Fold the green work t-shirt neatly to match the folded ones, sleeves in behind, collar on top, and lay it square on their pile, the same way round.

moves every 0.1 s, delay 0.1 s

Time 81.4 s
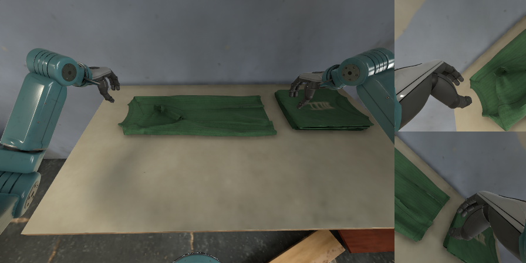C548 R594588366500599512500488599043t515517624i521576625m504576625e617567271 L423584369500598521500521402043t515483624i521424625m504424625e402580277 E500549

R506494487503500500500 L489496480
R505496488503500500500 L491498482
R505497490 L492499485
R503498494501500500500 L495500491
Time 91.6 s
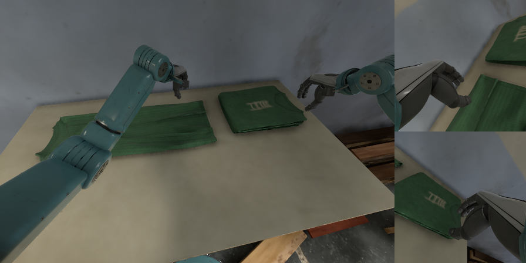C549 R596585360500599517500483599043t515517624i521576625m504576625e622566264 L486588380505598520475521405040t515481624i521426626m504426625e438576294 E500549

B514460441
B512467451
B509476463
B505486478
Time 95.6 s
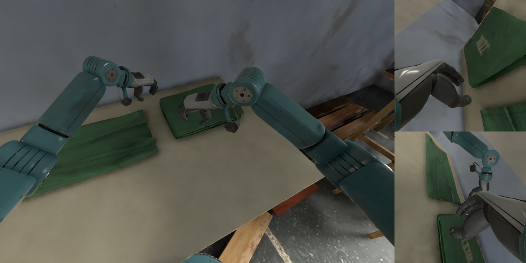C548 R494593343488596526405482525039t515520624i521574625m504574625e579576292 L449596383485593534429514431038t515480624i521427626m504427625e411573288 E500549

R461509494503487497500 L486510501499505502500
R463510494503487497500 L486511501499505502500
R466510494503487497500 L487512500499504501500
R468510494503487497500 L488512500499504501500
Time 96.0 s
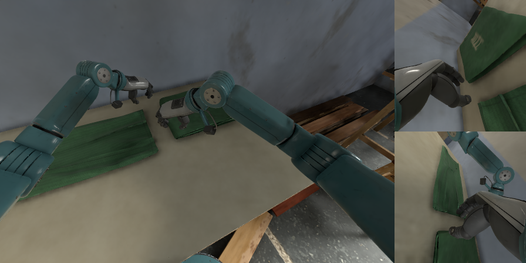C548 R478597341488595528401486505038t515520624i521573625m504573625e566574295 L443601384485593533424511436037t515479624i521427626m504427625e409572288 E500549

R470510495503488498500t500501500 L489512500499504501500
R473511496503489498500 L490511501499504501500
R476512496502491498500 L490511501499503501500
R478514496502492498500e481493502 L491510500499503501500i500501500
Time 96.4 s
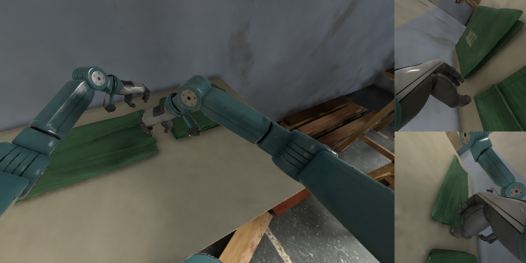C548 R467601339487595530401489490038t516520624i521573625m504573625e557573296 L439605384486594532421509440037t515479624i521427626m504427625e409572287 E500549

R480516497502493499500m500499500e485490503 L492509500499503501500m500501500
R482517498502494499500e486490502 L492509500499503501500
R484516498501495499500e486492501 L493508501499503501500
R487514497501495499500e487493501 L494508500i500499500
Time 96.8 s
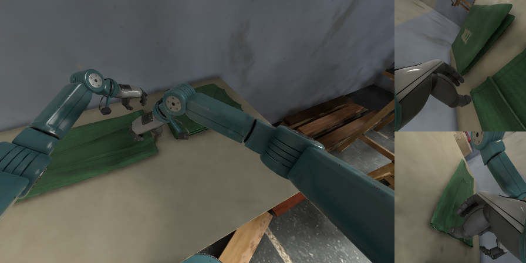C548 R457608338486594531403493478037t516521624i521573625m504573625e548568297 L435610384486594532418507443036t515479624i521428626m504428625e409572288 E500549

R493509499501497499500 L496504500
hold
R500500500 L500500500500501500500
hold
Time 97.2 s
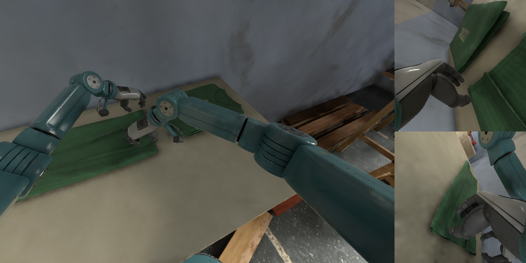C548 R455611337486594531404494474037t516521624i521573625m504573625e546567297 L434611384486594531417506444037t515479624i521427626m504428625e409572288 E500549

hold
hold
R500503500 L499503500
R500507500e500499501 L498506500
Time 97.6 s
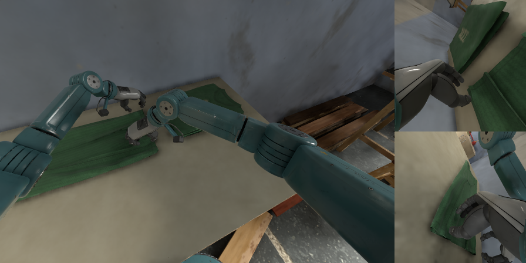C548 R455612337486594531404494474037t516521624i521573625m504573625e546568297 L434612384486594532417506445037t515479624i521427626m504428625e409572288 E500549

R500509500e500498501 L498509499
R500510501e500498501 L498510499
R500512500e499500500 L498512499
R500513500e498501499 L498513500
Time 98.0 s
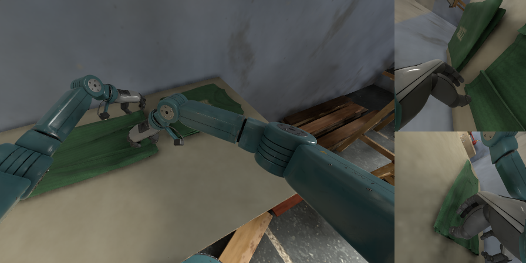C548 R455615337486594531404494474037t516521624i521573625m504573625e546567297 L433615383486594531417506445037t515479624i521427626m504428625e409573287 E500549

R500513500e498502499 L498513500
R499513500e498502499 L499513500
R500512500e498501499 L499513499
R500510500e498500499 L500511500
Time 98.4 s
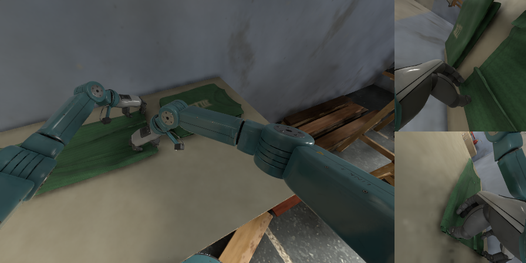C549 R455621337486594531404494474037t516521624i521573625m504573625e545567296 L432622383486594531417506445037t515479624i521427626m504428625e411575287 E500549

R500509499e498500499 L501508500
R500508500e498500500 L500508500
hold
R500504501 Lt501499500
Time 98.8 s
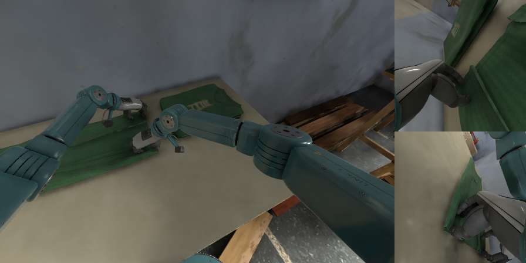C548 R454624338486594531404494474037t515521624i521573625m504573625e544567297 L432624384487594532417507445037t514480624i521428625m504428625e411576287 E500549

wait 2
Rt501501500 L500504500
Lm501499500
Lt502498500i501500500
Rt501502500i500498500m500498500 Lt501497500i501502500m500502500
Rt501506499i500496499m500498499 L499504500t501493499i500505499
R500503500t502513498i500491499m500496499 Lt502486497i500509498m500505499
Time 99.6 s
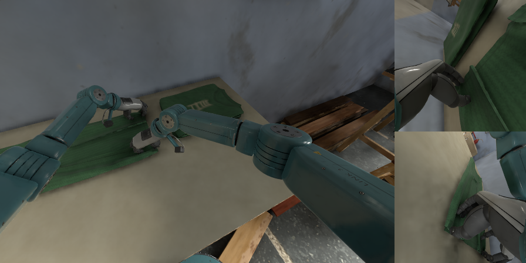C548 R454624338486594531404494474036t514521624i521572625m504572625e544567297 L432624384486594532417507445036t514479624i521428625m504427625e411576287 E500549

Rt502517497i500489498m500495499 Lt502482496i499512497m500506498
Rt503517496i500489497m500494498 Lt502484496i500511498m500506498
R500502501i500491498m500494499 L499503499m500505499
R500502501t501504499i500495499 Lt501495499m500504500
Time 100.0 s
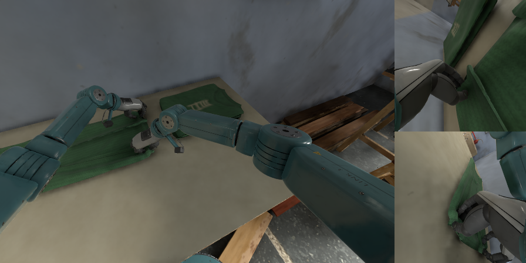C548 R454624337486594531404494474010t516539621i521561623m504565623e544567296 L432624384487594532417507445010t516462621i521439623m504434623e411576287 E500549

Rt500499501i500498500 L498503499
R500502500t500497502i500500501m500499501 L498503499t500500501i500502500
Rt500497502 L498503499m500502500
R500502500t500496502 L498503499t500501501
R500502501 L498503499t500503502i500500501m500501501
